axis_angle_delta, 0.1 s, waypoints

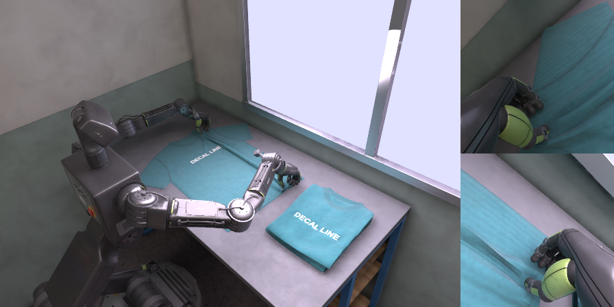R 663 -300 16, 1 1 -100, 100 -4 1, 25, tips 15 27 125, 22 67 125, 4 66 126, -12 66 122, -28 68 109. L 689 306 17, 1 0 -100, -100 4 -1, 25, tips 15 -26 124, 21 -67 125, 4 -66 125, -12 -67 122, -28 -69 109. Base. Camera -240 -1030 1061, 51 62 -60, 73 -68 -7

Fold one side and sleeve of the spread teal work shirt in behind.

right position: 0.0 0.0 -0.2; rotation: -0.56 -0.78 0.27 0.2; gripper: 2.8; thumb: -0.1 -0.2 0.0; index: 0.0 0.1 0.0; middle: 0.0 0.0 0.0; ring: 0.0 0.0 0.0; little: 0.0 0.0 0.0
left position: 0.0 0.0 -0.3; rotation: 0.73 0.66 -0.16 0.1; gripper: 1.9; thumb: 0.1 -0.7 -0.1; index: 0.0 0.3 0.0; middle: 0.0 0.1 0.0; ring: 0.0 0.5 0.0; little: 0.0 0.5 0.0
base: 0.0 0.1 0.0
